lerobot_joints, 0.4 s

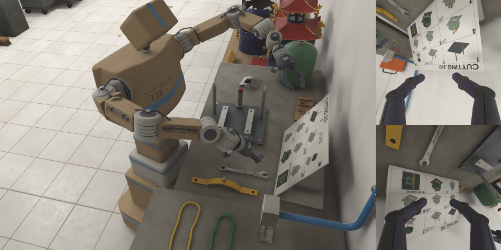R joints 103 22 -109 62 -31 30 22, 600 -75 189, 29 68 -67, -69 64 34, 44, tips 0 -31 146, 0 30 146. L joints 122 42 -116 81 -29 13 33, 637 233 316, 68 -49 -54, 45 86 -22, 54, tips 0 36 146, 0 -35 147. Torso joints 456. Base. Camera 854 -913 1066, -43 62 -65, 85 53 -6
{"right_j1.pos": 102.9, "right_j2.pos": 21.7, "right_j3.pos": -109.1, "right_j4.pos": 62.4, "right_j5.pos": -30.9, "right_j6.pos": 30.1, "right_j7.pos": 22.0, "right_grip.pos": 35, "right_thumb_x.pos": 0.0, "right_thumb_y.pos": -30.6, "right_thumb_z.pos": 146.3, "right_index_x.pos": 0.0, "right_index_y.pos": 30.0, "right_index_z.pos": 146.3, "left_j1.pos": 121.6, "left_j2.pos": 42.4, "left_j3.pos": -115.6, "left_j4.pos": 81.4, "left_j5.pos": -29.4, "left_j6.pos": 12.7, "left_j7.pos": 32.7, "left_grip.pos": 43, "left_thumb_x.pos": 0.0, "left_thumb_y.pos": 35.9, "left_thumb_z.pos": 145.9, "left_index_x.pos": 0.0, "left_index_y.pos": -35.1, "left_index_z.pos": 146.9, "t1.pos": 456.1, "forward.pos": 0.0, "left.pos": 0.0, "turn_left.pos": 0.0}

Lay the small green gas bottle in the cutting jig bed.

{"right_j1.pos": 102.7, "right_j2.pos": 21.6, "right_j3.pos": -109.2, "right_j4.pos": 62.1, "right_j5.pos": -30.8, "right_j6.pos": 30.3, "right_j7.pos": 21.9, "right_grip.pos": 35, "right_thumb_x.pos": 0.0, "right_thumb_y.pos": -30.1, "right_thumb_z.pos": 145.5, "right_index_x.pos": 0.0, "right_index_y.pos": 30.3, "right_index_z.pos": 146.3, "left_j1.pos": 121.4, "left_j2.pos": 42.2, "left_j3.pos": -115.6, "left_j4.pos": 81.0, "left_j5.pos": -29.3, "left_j6.pos": 12.9, "left_j7.pos": 32.6, "left_grip.pos": 44, "left_thumb_x.pos": 0.0, "left_thumb_y.pos": 36.5, "left_thumb_z.pos": 145.9, "left_index_x.pos": 0.0, "left_index_y.pos": -35.4, "left_index_z.pos": 146.9, "t1.pos": 456.1, "forward.pos": 0.9, "left.pos": 14.2, "turn_left.pos": 3.0}
